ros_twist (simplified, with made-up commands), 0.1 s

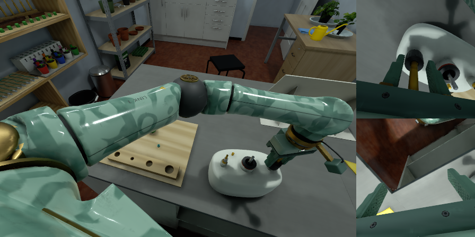R 305 -290 189, 0 0 -100, 0 100 0, 110. L 499 -77 158, 0 0 -100, -69 72 0, 40. Base. Head 35 47. Camera 141 45 597, 56 39 -74, 57 -82 0

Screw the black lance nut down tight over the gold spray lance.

right_twist: {linear: {x: 0.000, y: 0.000, z: 0.000}, angular: {x: 0.00, y: 0.00, z: 0.00}}
right_gripper: {position: 0.110}
left_twist: {linear: {x: 0.000, y: 0.000, z: 0.000}, angular: {x: 0.00, y: 0.00, z: 0.00}}
left_gripper: {position: 0.005}
cmd_vel: {linear: {x: 0.000, y: 0.000}, angular: {z: 0.00}}
head: {pan: 0.00, tilt: 0.00}
